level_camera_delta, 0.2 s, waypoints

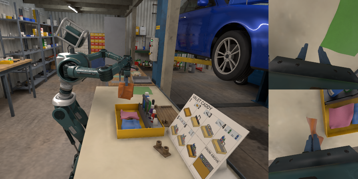R -50 384 1291, 0 100 -1, 17 -1 -99, 4. L -109 446 1655, -1 100 -1, 99 1 17, 36. Base. Camera 588, 1 31 95, 100 -4 0

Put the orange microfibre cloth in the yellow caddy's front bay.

R500500500500500500502 L500500500 B500500500
